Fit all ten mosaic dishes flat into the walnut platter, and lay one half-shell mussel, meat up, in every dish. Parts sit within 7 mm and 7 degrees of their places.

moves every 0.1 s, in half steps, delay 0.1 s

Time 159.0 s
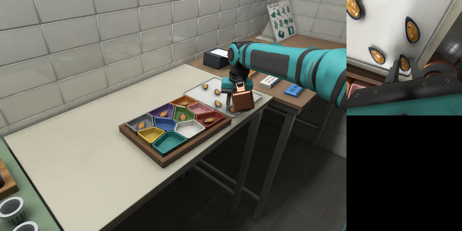C535 R559629456499600500599501485028

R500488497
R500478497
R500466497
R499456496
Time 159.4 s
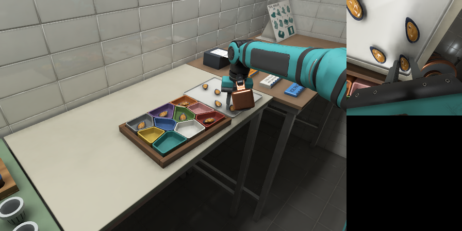C535 R559627456499600500599501485028

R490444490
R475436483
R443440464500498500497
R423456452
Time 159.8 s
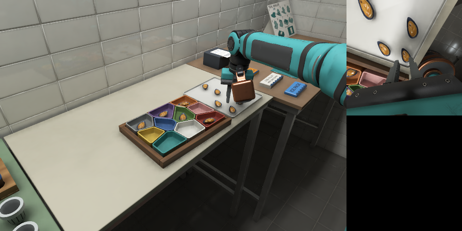C535 R557619455499600500599501485025

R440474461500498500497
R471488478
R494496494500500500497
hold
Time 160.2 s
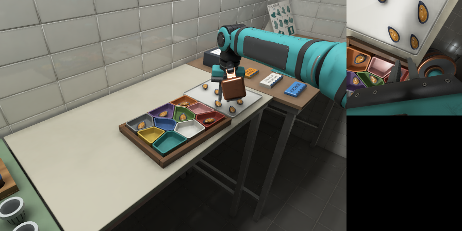C535 R547613449500600500599500486019

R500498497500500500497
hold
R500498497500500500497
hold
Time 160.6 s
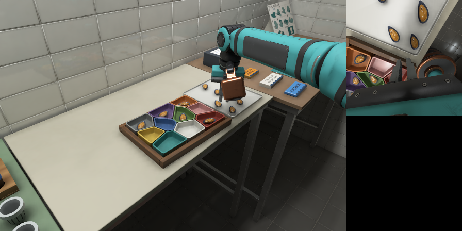C535 R547613449500600500599500486010

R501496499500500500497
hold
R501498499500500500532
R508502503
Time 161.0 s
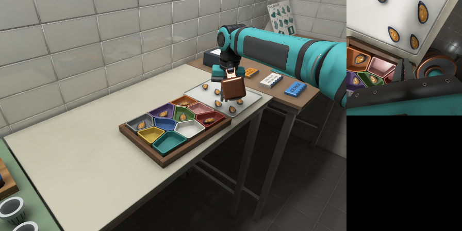C535 R547613449500600500599500486004

R521508510500496500500
R541516522500492500500
R555522531500490500500
R553522529500492500500
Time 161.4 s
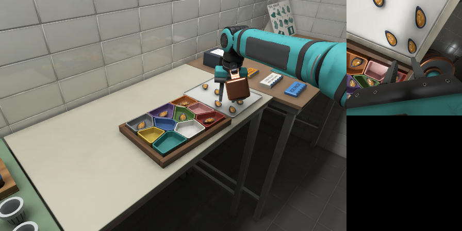C535 R552615451500600500599500489036

R541516522501494499500
R522508509501496499500
R508502503
hold
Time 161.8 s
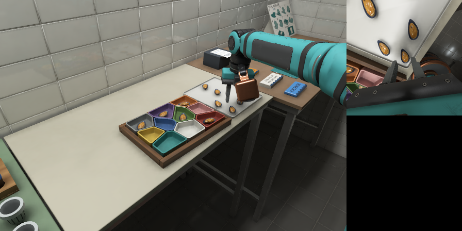C535 R558618455500600500600500492036

hold
R500498497
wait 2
R500510497
R501524499501498501500
R501538499
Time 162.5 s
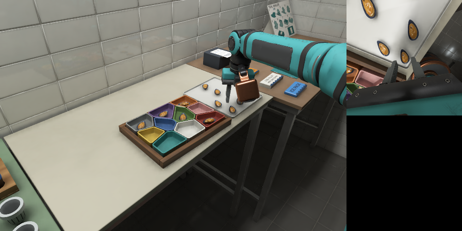C535 R559619455500600500600500492036

R501542499
R501536499
R500528497
R500516497
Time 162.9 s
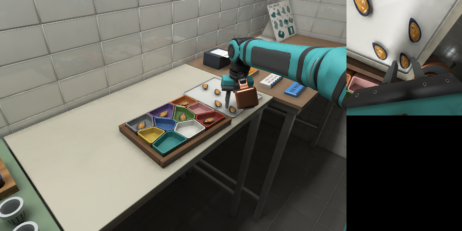C535 R559626456500600500600501493036

R500508497
hold
hold
R500498497500500500497
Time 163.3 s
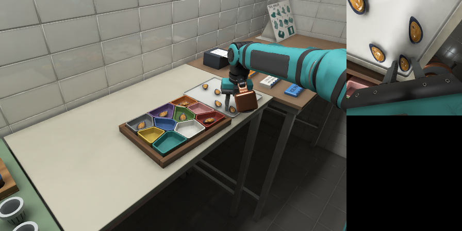C535 R559629456500600500600501493036

hold
R500496497500500500497
hold
R500496497500500500497
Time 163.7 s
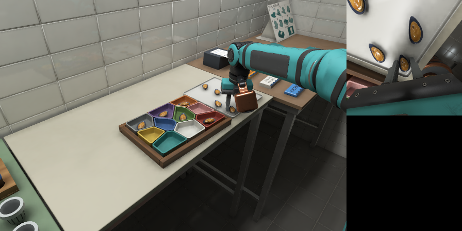C535 R559629456500600500600501493030

hold
R499498499500500500497
hold
hold
hold
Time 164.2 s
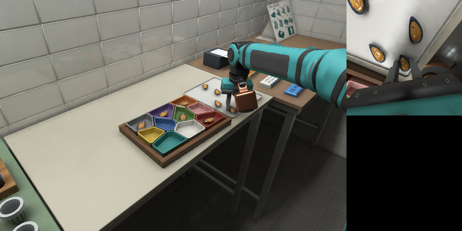C535 R559629456500600500600500493028

R500488497
R500478497
R500466497
R499456496
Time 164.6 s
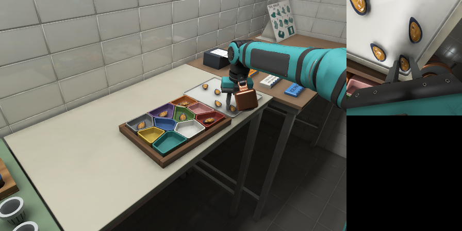C535 R559627456499600500600501493028

R489444491
R475436483
R444440462
R412454443
